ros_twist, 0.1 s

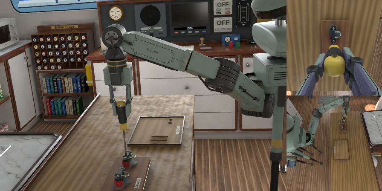R 732 239 248, -1 0 -100, -100 10 1, 31. Base. Camera 584 1419 685, 6 -95 -31, -100 -4 -7

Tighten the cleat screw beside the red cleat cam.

twist: {linear: {x: 0.004, y: -0.013, z: -0.002}, angular: {x: 0.01, y: 0.01, z: 2.13}}
gripper: {position: 0.000}
cmd_vel: {linear: {x: 0.000, y: 0.000}, angular: {z: 0.00}}
